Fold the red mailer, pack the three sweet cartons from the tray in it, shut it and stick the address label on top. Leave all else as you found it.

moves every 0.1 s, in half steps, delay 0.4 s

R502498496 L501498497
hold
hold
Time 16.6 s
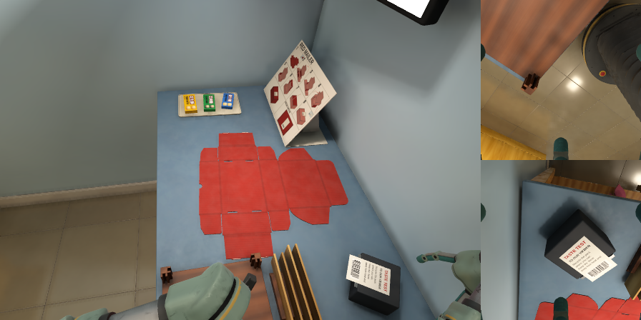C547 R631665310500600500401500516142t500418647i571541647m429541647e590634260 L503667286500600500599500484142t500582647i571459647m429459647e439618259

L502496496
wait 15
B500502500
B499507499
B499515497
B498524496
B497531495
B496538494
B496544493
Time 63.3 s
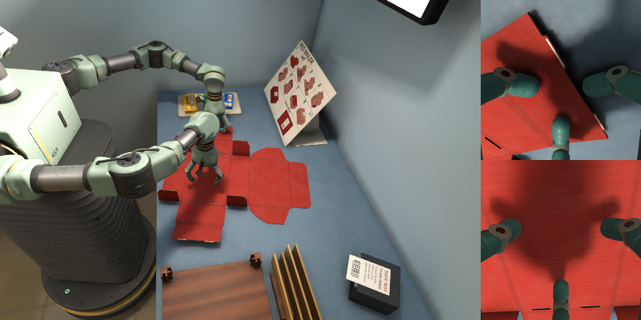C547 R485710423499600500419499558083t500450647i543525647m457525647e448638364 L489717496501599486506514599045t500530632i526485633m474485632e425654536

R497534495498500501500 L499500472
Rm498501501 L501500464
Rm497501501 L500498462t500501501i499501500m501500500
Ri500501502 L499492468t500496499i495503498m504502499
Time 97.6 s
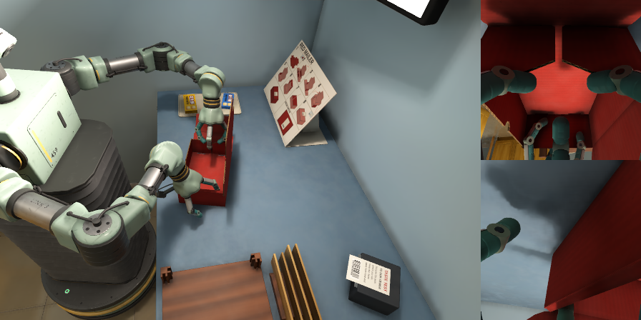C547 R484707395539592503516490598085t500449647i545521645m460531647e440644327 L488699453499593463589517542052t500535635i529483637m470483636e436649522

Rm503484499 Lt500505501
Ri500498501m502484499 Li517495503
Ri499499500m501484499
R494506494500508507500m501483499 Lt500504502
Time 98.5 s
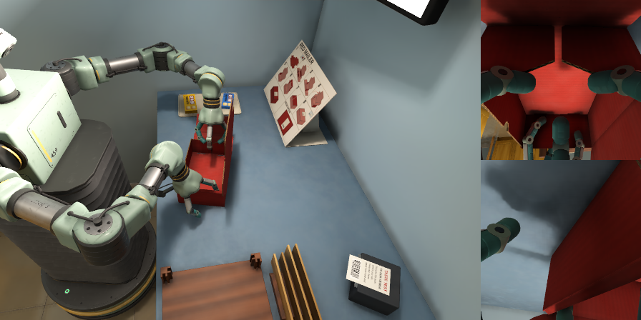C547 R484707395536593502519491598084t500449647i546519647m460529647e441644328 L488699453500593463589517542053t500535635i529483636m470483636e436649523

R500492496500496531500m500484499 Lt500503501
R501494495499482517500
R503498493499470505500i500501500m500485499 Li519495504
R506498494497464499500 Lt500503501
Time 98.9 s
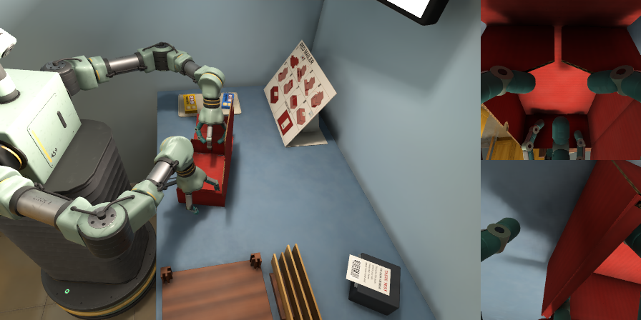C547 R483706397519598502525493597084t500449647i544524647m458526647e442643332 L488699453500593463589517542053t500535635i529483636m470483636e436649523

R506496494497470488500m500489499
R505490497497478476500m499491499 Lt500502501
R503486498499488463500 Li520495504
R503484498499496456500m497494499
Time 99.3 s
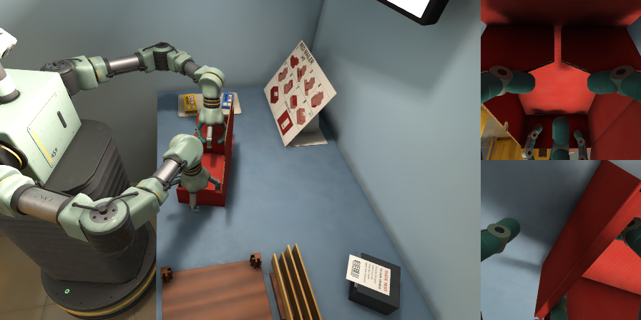C547 R483705397513599503510495599083t500449647i544525647m457520647e443641333 L488699453499593463589517542053t500535634i529483636m470483636e436649523

R504484495501504455500m496496499
R505486492502510457500m495497499
R501488490507518461500m496497499 Lt500501501
R499492487512526469500m497497500 Lt500500501
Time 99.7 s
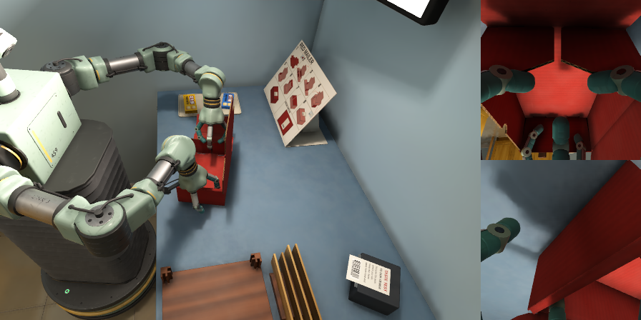C547 R485703397530595504498496600082t500449647i544526647m458518646e441640329 L488699454499593463589518543054t500535635i530483636m470483636e436649523

R497496483515534482500i499498500m498497500e497512490 Lt500500501
R499502479515540493500i499497500m498497500e499512494 Lt500500499
R499504479511534503500e500506500 Lt500500499
R501504483507524503500i498496499
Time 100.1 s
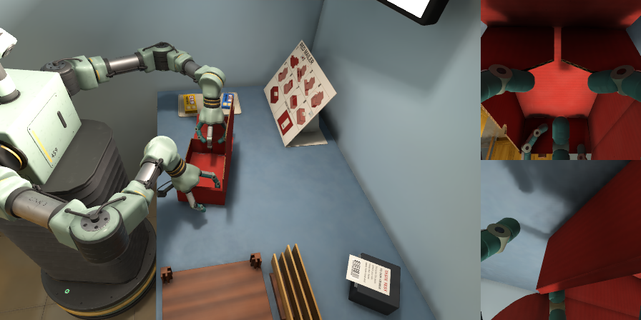C547 R485701396551586503505494600086t500449647i545527647m455523646e440641327 L488699454499593463589518543054t500535635i531483636m470483636e436649523

Rm494488499 L493518504t500501501i519495504
Ri497496499m493486499 Lt500501501
Rm492485499
Rm491484499 Li519496504
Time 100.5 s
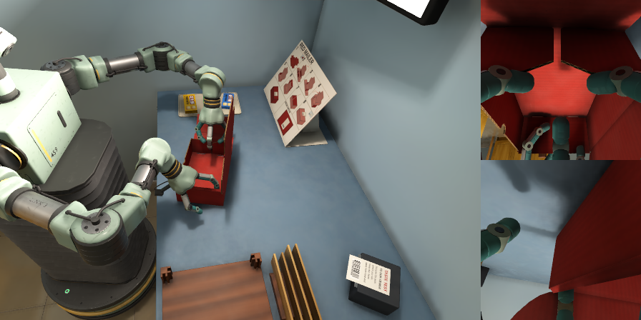C547 R485702395553585500520487597087t500449647i546527647m459532647e440642326 L488699453499593463589518542053t500534634i530482636m470483636e436649522

R501494490498500501500i497496501 Lt500501501
R501492495494492501500m490483500
R502490499489484502500i496496501m490482500 Li519497504
R502488503488480503500m491485500
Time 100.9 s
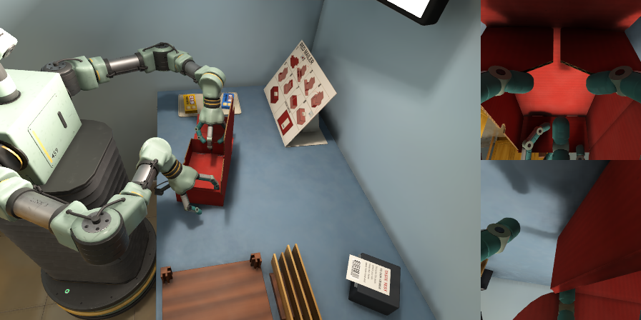C547 R485702395553585500522487597087t500449647i545526646m460532646e440642327 L488699453499593463589518542053t500534634i530482636m470483636e436649522

R501488502491484496500i497497500m491485499
R500486496499494487500
R497492488507510481500
R496496482515526486500i500498500m494491499 Li519497505
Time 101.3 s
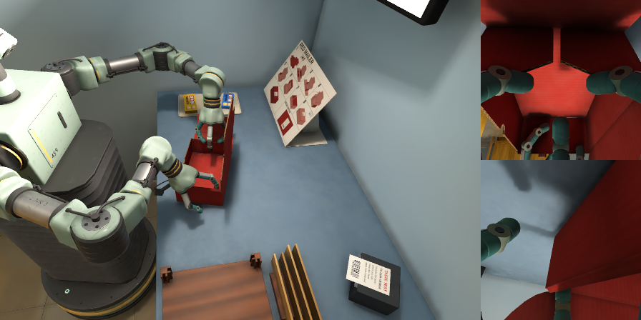C547 R485702396552585500514491599085t500449647i543525647m457526647e441641327 L488699454499593463589518542053t500534634i530482636m470483636e436649523

R496502479515532498500i500498500m495491499
R499504479511528510500i500497499m495490499
R501504483507520515500i500497499
hold
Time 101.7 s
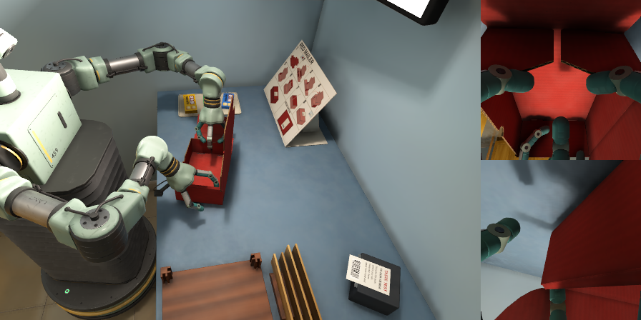C547 R485700396557582502510491599085t500449647i542525647m454523647e440640327 L488699454499593463589518542053t500534634i530482636m470483636e436649523

R501500486
Lt500502500
Rm493485499
Rm493485498 Li520499504
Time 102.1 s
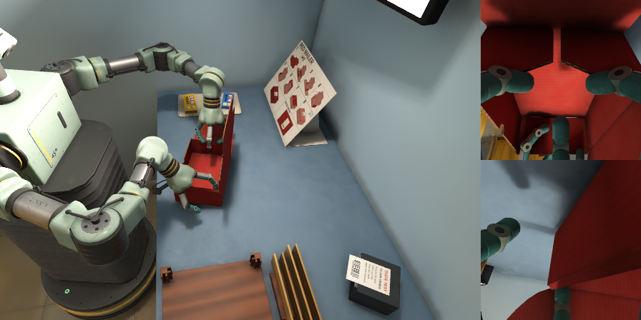C547 R484701395554584500522486597086t500449647i544526646m456528647e440642327 L488699453499593463589518542053t500533634i530482637m470483636e436649522

Ri499495500
Rm492484498 Lt500502501
hold
Li520500503
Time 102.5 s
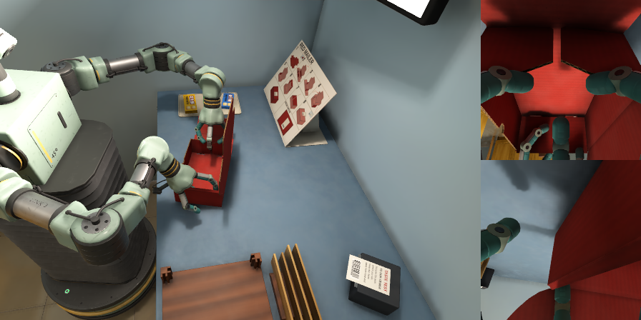C547 R484701395553585500522486597086t500449647i544526646m457527647e440642327 L488699453499593463589518542053t500533634i530481637m470483636e436649522

Ri498495500m491483499
R502498487496502500500t500497499i501496500m488485498
R503496489488496500500
R502496492481488500500t500498500i502496500m487485498
R501494495477484497500 Lt500503501i520501503
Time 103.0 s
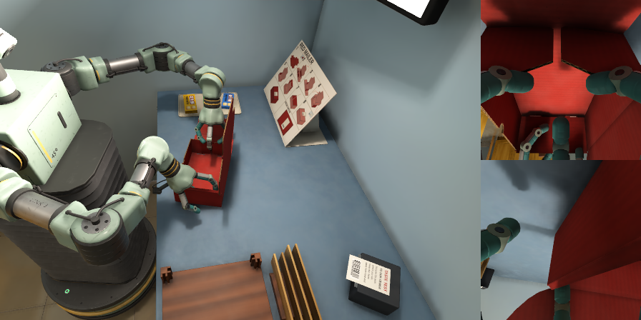C547 R484701395553585500522486597086t500449647i544526646m457527646e440642327 L488699453499593463589518542053t500533634i530482637m470483636e436649522

R497496502476484496500t500497500i503498500m493493499
R493494504477494493500t500497500m502507501
R491494501481504493500t500495500i506500500m503513502
R489492497488510491500i507499500m505513502 Lt500502501
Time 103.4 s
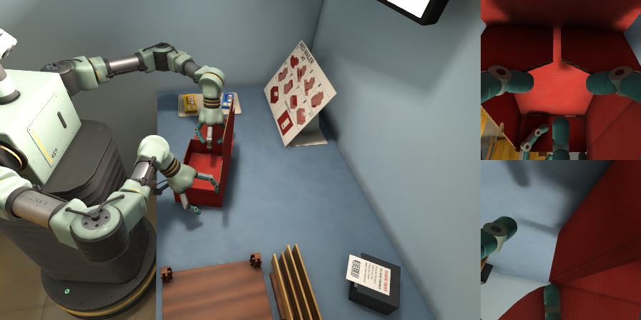C547 R484701394554584497517493598093t500446646i547526646m445515645e441640328 L488699453499593463589518543053t500534634i530482637m470483636e436649522

R490496495496514493500i507499500m503509501
R490500492501516495500i506498500m503506500 Lt500501501
R494502490508518498500i505498500m502504500
R494504490512520497500
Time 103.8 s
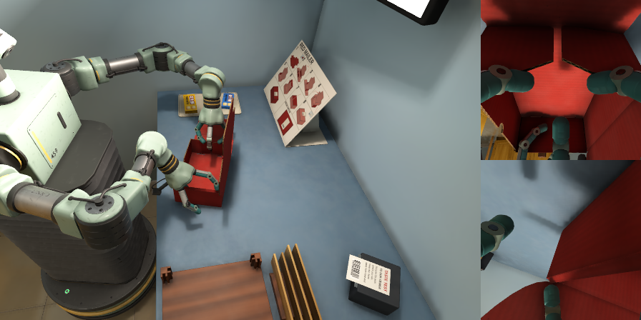C547 R484700394558581488515504599100t500442647i549529647m446523646e442635334 L488699453499593463589518543053t500534634i530482637m470483636e436649522

R495502491511516498500i503497500
R495502496506510499500i502496500 Li519501502
Ri501496500
R497500499
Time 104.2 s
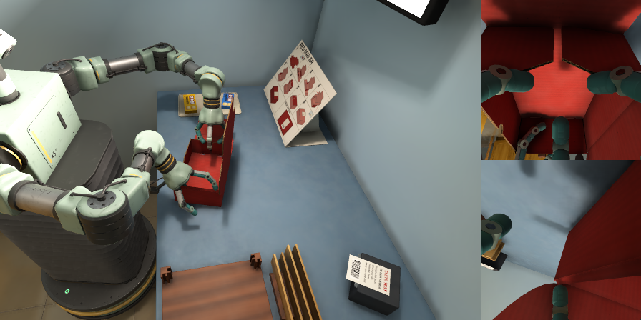C547 R482700392559579485525500597103t500441647i553531647m449529647e443636334 L488699453499593463589518543053t500534634i530482637m470483636e436649522

Ri500496500
hold
Ri499495500
Rt500502500i501498500m502499500
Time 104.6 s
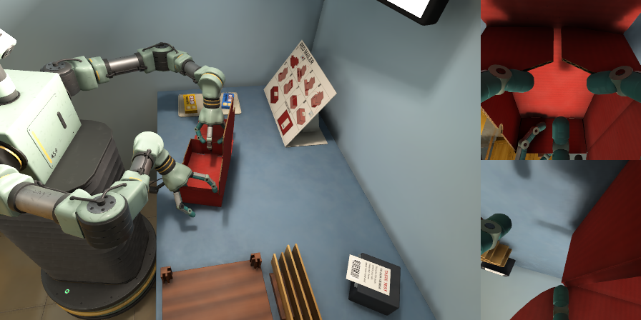C547 R482700392559579484530497595103t500441647i554531647m449529647e443637333 L488699453499593463589518543053t500534634i530482636m470483636e436649522

R498502501501498502500t500505500i493496500m507496500e500502496
R499506503505496504500t500514500i482490500m518490499e497508488 Li518502503
R499510503509496504500t500523498i469482496m529483495
R503514501511494503500t500527495i462477491m535480490
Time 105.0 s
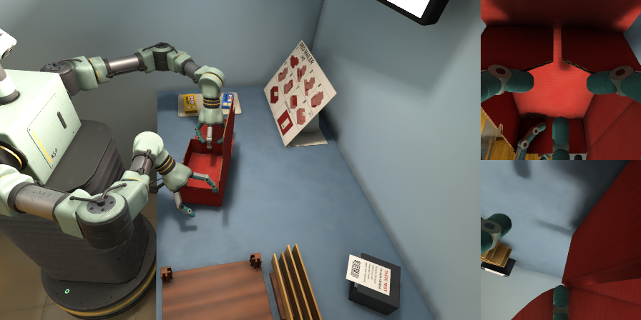C547 R482700392559579484530497595103t500441647i553530646m449529647e443637333 L488699453499593463589518543053t500534634i531482636m470483636e436649523

R501514497513494506500t500494500i501498500m497503500
R504512495514494508500t500485502i511502501m481512503
Ri518501502m471518505 Lt500501501
R501504497505496504500i513501500m480514500
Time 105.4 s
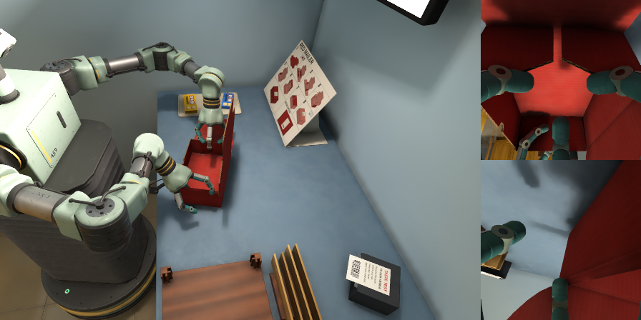C547 R482701393558581489528493596068t500459646i538526646m465519645e442638332 L488699453499593463589518543053t500534634i530482636m470483636e436649522

Ri509497500m487510499
R499498503i506495500m492508499
Ri504493500m495507500
Ri502493500m498506500
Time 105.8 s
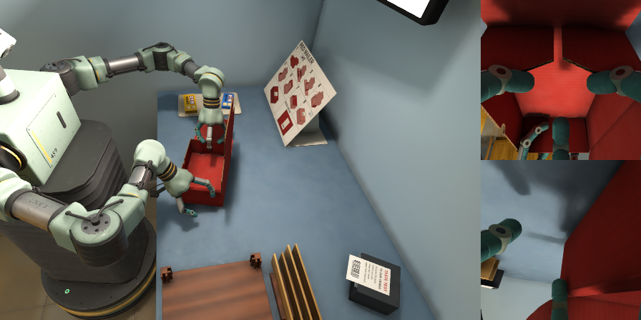C547 R482704392555584496526487596089t500450647i545530647m453525647e440643326 L488699453499593463588518543053t500534634i530483636m470483636e436649523

Ri500493500m500506500
Ri499493500m501505500 Lt500500501
Ri498493499m503505500 Li518502504
Ri497493499m504505500
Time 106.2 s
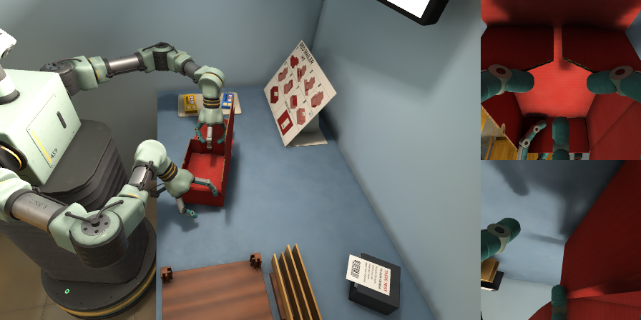C547 R482703392554584496527487596094t500449647i549529647m449527647e440643326 L488699453499593463588518543053t500534635i530482636m470483636e436649523

Ri497493499m505505500
Rt500495500i500495500m502507500 Lt500501500
R498496501497500502500t500494500i502496500m501508500 L496518505
R499494498490506503500t500496500i500496500m502508499 L497518499
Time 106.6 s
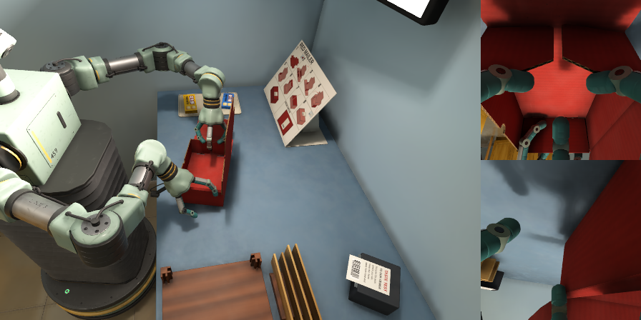C547 R482703392554584496527487595093t500449647i548527646m450527647e440643326 L488699453499593463588518543053t500534635i530482636m470483636e436649523

R497490499483510503500t500495500i503498500m499509499
R496486500478510499500i503498500m498509499 L497518499
R497486502481506493500i503498500 Lt500500501i516501504
R499488503486500488500 Li515500504
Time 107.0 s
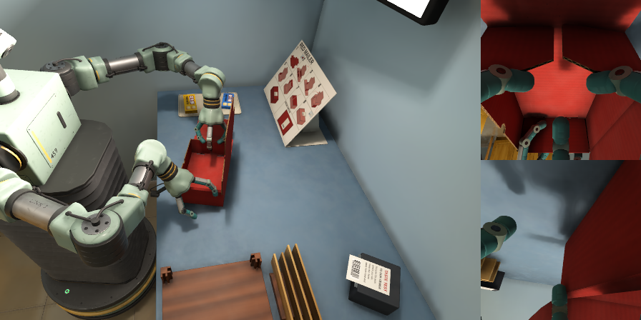C547 R482703392554584495528488595096t500445647i549527646m450528647e440642326 L488699453499593463588518543053t500534635i531483636m470483636e436649522

R502492503491494489500m498504500 Li513500504
R503494505492490495500
R500496504495490499500m498503500 Li512499504
R499498503 Li511499504
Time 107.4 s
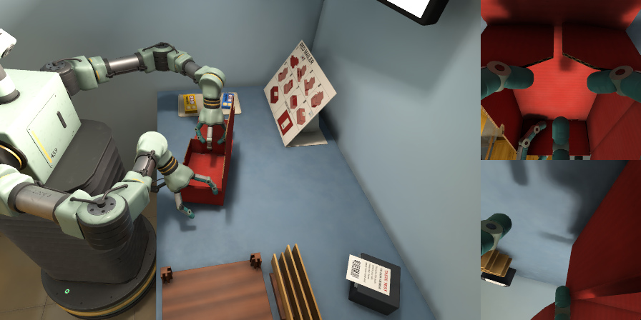C547 R482701392554582483533497594103t500441647i552529646m450532646e443638333 L488699453498593463588518543055t500534635i533484636m470483636e437649522

R498498501497496499500i499496501m499504500 Lt500501500i510499504
Li510498504
Li509498504
Rm499505499 Li508498504
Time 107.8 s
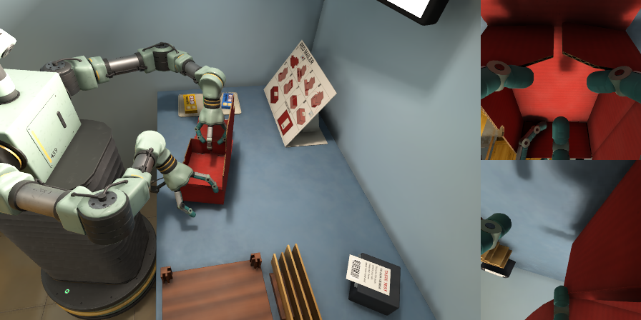C547 R482700392558580483530499595103t500441647i553530646m448530647e443636335 L488699453498593464588518543055t500534636i534484636m470483636e437649522

Ri499496500 Li508498504
Ri498496500m500505499 Li508499503
hold
R497496499m500504499 Li508500503
Li507500503
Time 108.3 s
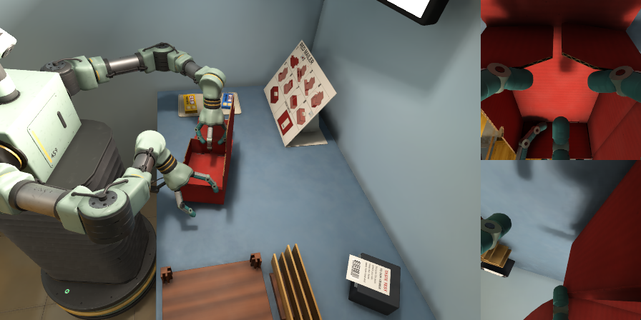C547 R482700392558580482530500596103t500441647i552530647m448530647e443636335 L488699453498593464588518543055t500535636i532482637m470483636e437649522

Li507500502
Rm501504500
Ri498496500 Li507500502
R499500498499500498500t500497500i501497501m499505500 Li507501502
R500500496502506499500 Li506501502
R500502493503510498500t500495500i504499501m496507500 Lt500500501
R502504492i503499500m495506500
R502506492500502496500t500495500i505500500m494503500 Li506501501
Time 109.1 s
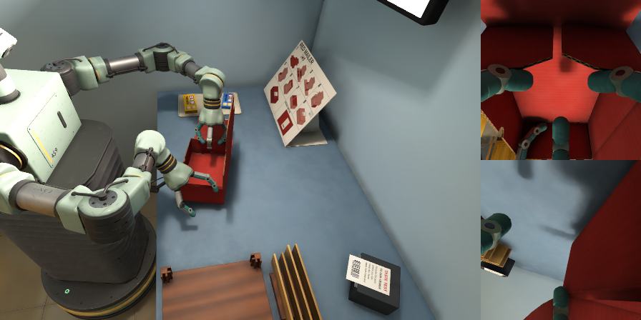C547 R482700392558580482530500595104t500440647i552530647m448530646e443635335 L488699453498593464589518543055t500535636i531482637m470483636e437649522

R503506493495498496500i504500500m497498500
R501506495493496497500t500495500i505501500m496498500 Li506502501
R501506497492494498500i504501500
R501506497492494498500t500496499i504501499m497501500 Li506503501
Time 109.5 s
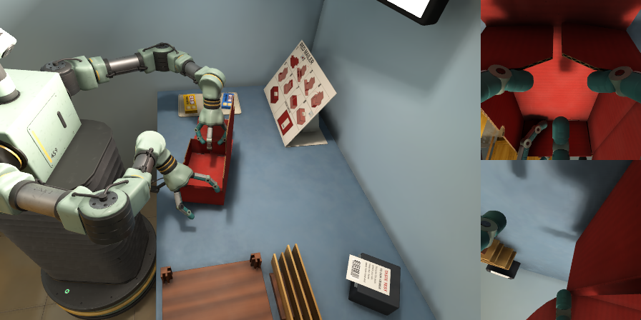C547 R483701391558580481534498594114t500436647i556532647m444537646e443636335 L488699452499593463589518543054t500535636i531482637m470483636e437649522

R498504501493492500500i503500500m498501500
R498502501494494501500t500498500
R497500502496496500500 Li506504501
hold
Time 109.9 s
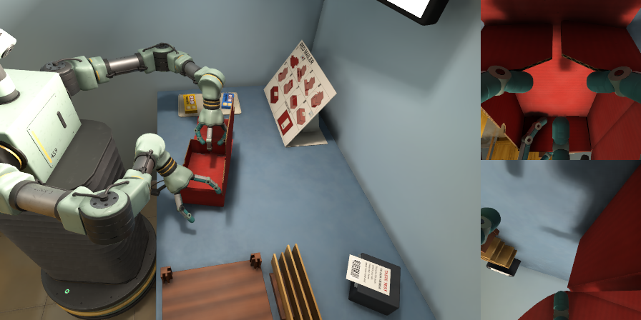C547 R483702390559578480532500595124t500431647i562535647m440535647e443636335 L488699452499593463589518542054t500534636i530481637m470483636e437649522

hold
Ri500497500 Li507505501
Lt500502500
R498498501498498501500
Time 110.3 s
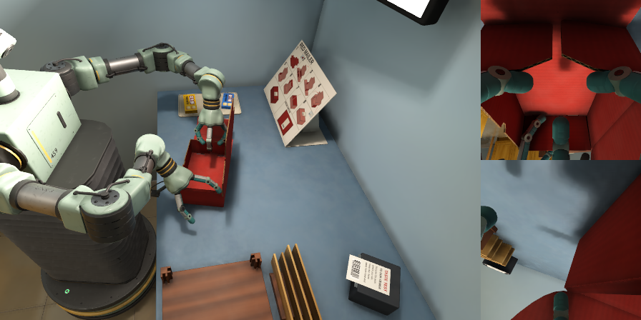C547 R483703390560577479529503596129t500428647i564537647m438536647e443636336 L488699452499593463589517542054t500534636i530481636m470483636e437649522

R499498503497496502500i500497500 L498516504
R499498505496494505500i499497500 Lt500502501i507505501
R498500504498492508500i500496500 L497516502
R496502500501492513500 Li507506502
R493506497505494520500i501497500
R492506495505494523500 Li506505502
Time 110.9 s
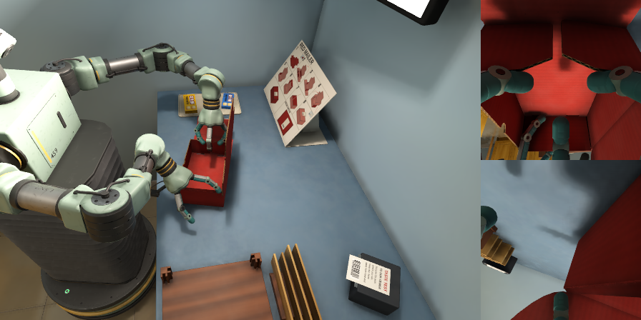C547 R483703391560577479528504596128t500428647i563537646m438536647e444636337 L488699452499593463589518542054t500535636i530482636m470483636e437649522

R493504497504496518500 L498518504
hold
R496502500m503500501
Ri502496500m504500502 Lt500501502
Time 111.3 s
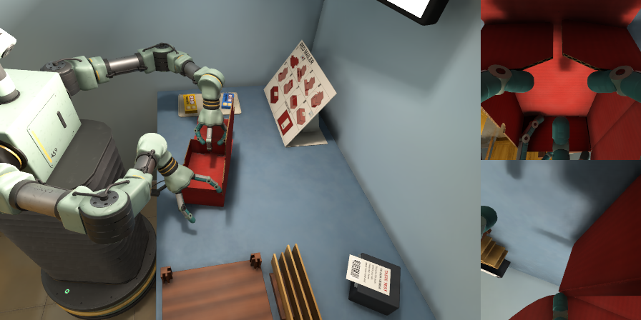C547 R483703391555581481525505597128t500428647i562536646m437535646e443637335 L487699452499593463589517543054t500535636i530482636m470483636e437649522

Rm505500502
Rt500501500i500497500
R498502501500498507500t500507501i492494501m512495502 Li506506501
R499502503502498508500
R499502503502498508500 Lt500501500i505506501
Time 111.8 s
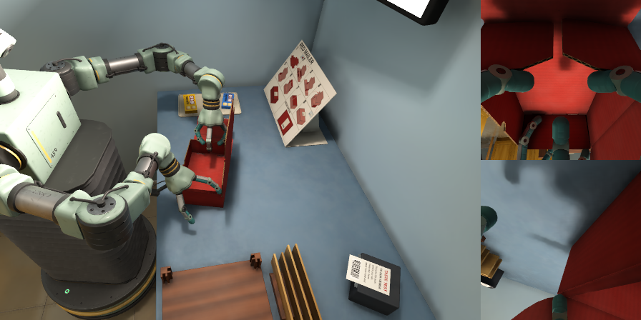C547 R482704391551585484524504597129t500428647i561536647m435536646e442638333 L487699452500593463589517543054t500535637i531482636m470483636e437649522

R501502502504498507500i495496501
hold
R503502501503498505500
R503502501503498505500
R504502502506498506500
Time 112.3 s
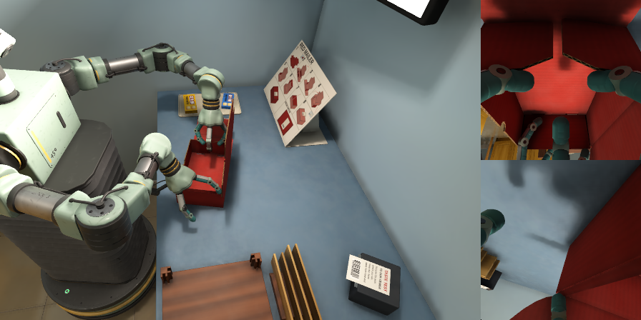C547 R482703391549586486523503597120t500435648i557534647m436534646e442638332 L487699452500593463589517543054t500535637i530482636m470483636e437649522

Rm509498502
R502504503503498505500
R504504502503498505500e499504494 Lt500501500
R505502504503498505500e499500494
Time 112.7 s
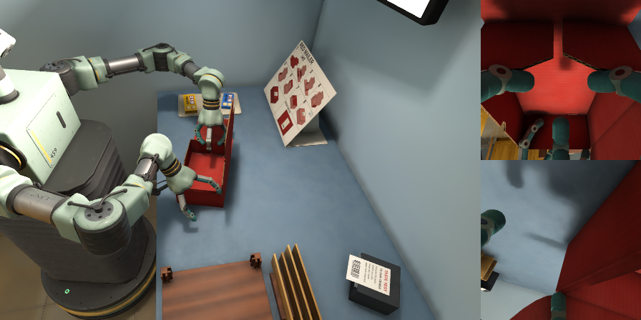C547 R483703392548587489522500598117t500435648i555533648m438532646e442639330 L487699452499593463589517543054t500535636i530483636m470483636e437649522

R505502504506498506500
R505504504
R505504504504500507500
R505504504503500505500
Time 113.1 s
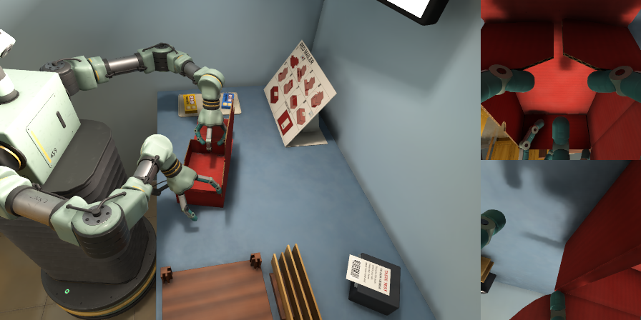C547 R483703392548587492521497598116t500435648i555533648m439531647e441640330 L487699452499593463589517543054t500535636i530483636m470483636e437649522

Li505505501
R501504502500498504500
Rt500504500i494496500m509499501 Lt500500501
hold
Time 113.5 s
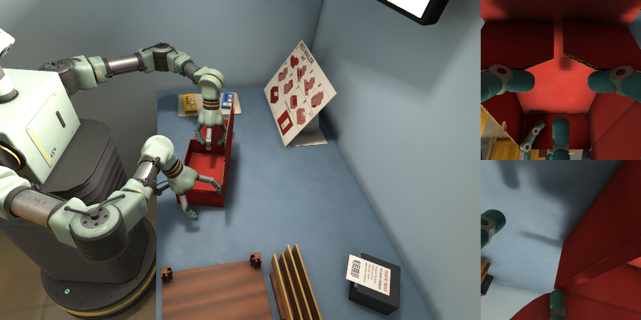C547 R483702393547588495521494598114t500435648i555533648m441530647e441640328 L487699452499593463589518543054t500535636i530483636m470483636e437649521

Ri495496500
hold
hold
hold
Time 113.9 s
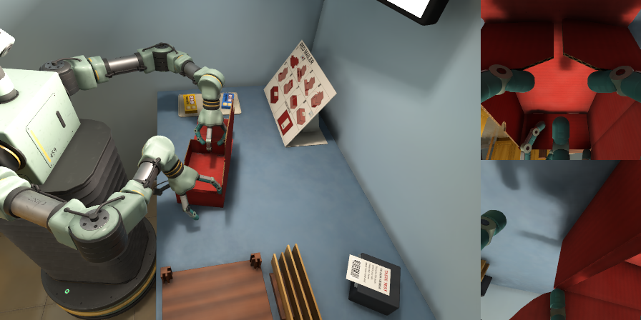C547 R484702393547588496521493598110t500438648i553532648m442529647e441640328 L487699452499593463589517543054t500535636i530483636m470483636e437649522

hold
hold
hold
hold
hold
Li505505502
hold
Lt500501501
hold
hold
hold
hold
Lt500501500
Li505504501
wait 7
Lt500501501
hold
hold
hold
hold
R493506497495498508500 Lt500502501
R490506495494496513500
R486510492493494516500
R486514492493494516500t500503499i496495500m513497501
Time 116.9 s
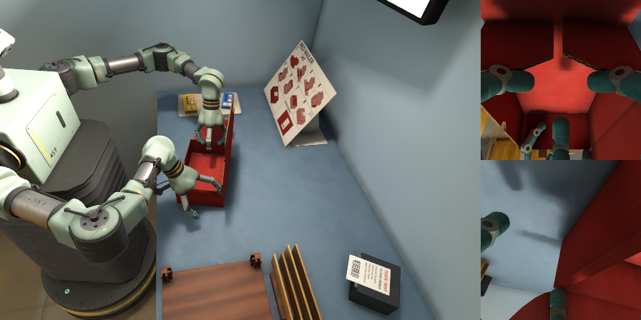C547 R484702393547588496521493598108t500439648i552531647m442529647e441640328 L487699452499593463589517543054t500535636i530483636m470483636e437649522

R488518491495492515500t500504499i495495500m516496501
R489522490494492518500t500505500i494494500m520494502
R489524490494492518500t500505500i493493500m523492502
R488526491494494518500t500495499i507500499m512497502
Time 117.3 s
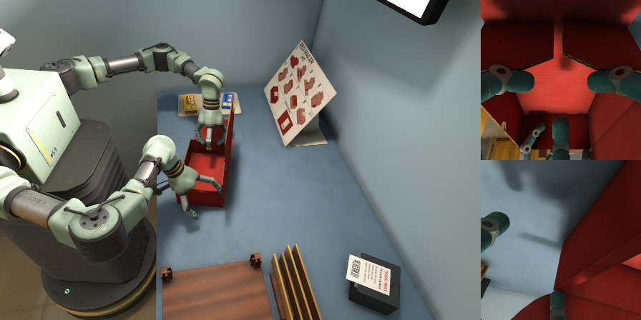C547 R483702392543590495519496598110t500439648i550531648m437531646e441640327 L487699452499593463589517543054t500535636i530483636m470483636e437649522

R488528491494496518500i509500499m515496503
R487528494497500518500i511500499m519496504
R489528497497504518500t500498500i509498499m524494505
R489530497497504518500i508496498m528493505
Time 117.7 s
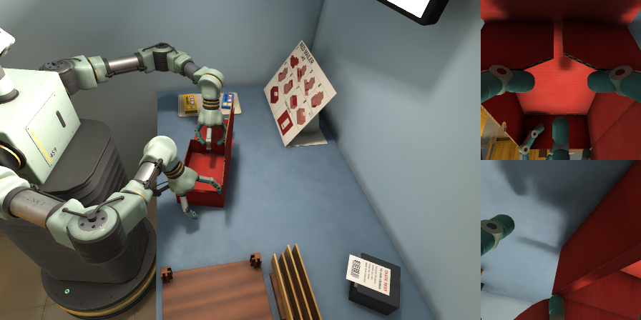C547 R482703392541591496516497599108t500444647i545533648m433532644e440640327 L487699452499593463589517542054t500535636i530483636m470483636e437649522

R489530497496504516500i508496498m531491505
Ri508495498m534490505 Li506504501
Ri508495498m537490504
Ri508494498m540489504
